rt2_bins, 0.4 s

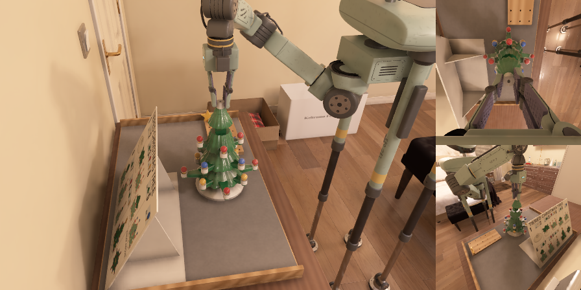R 662 118 330, 0 0 -100, -100 1 0, 20. Base. Camera 798 901 756, -13 -80 -59, -99 16 0

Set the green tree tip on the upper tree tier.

0 127 123 128 128 127 128 233 128 128 128
